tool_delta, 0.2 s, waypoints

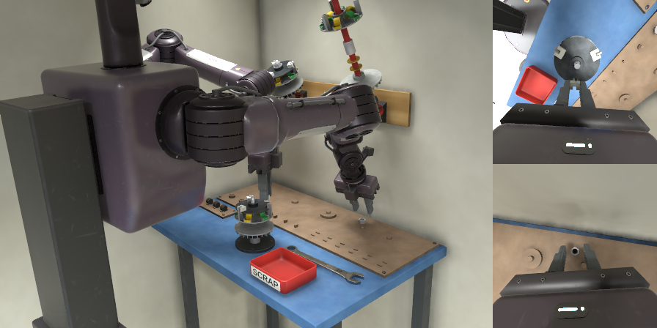R 304 567 1276, 29 88 37, 78 0 -62, 33. L 25 469 1176, 0 100 0, 37 0 93, 18. Base. Camera 1472, -2 31 95, 100 5 0

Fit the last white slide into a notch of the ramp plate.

R500500500 L501501500500500500482 B500500500
